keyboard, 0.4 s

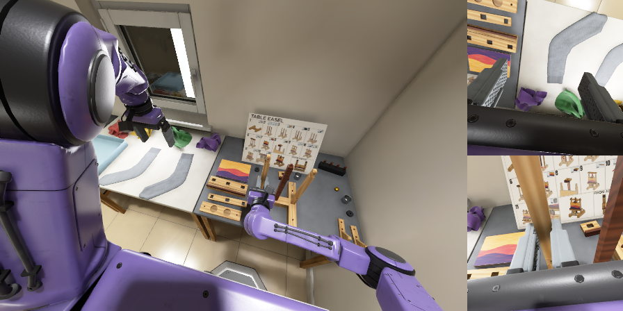R 126 581 349, 22 26 94, 97 0 -23, 19. L -267 384 395, 0 100 0, -97 0 23, 94. Base. Camera 789, 0 77 64, 100 0 0

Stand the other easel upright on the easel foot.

R> d1 f6 x19
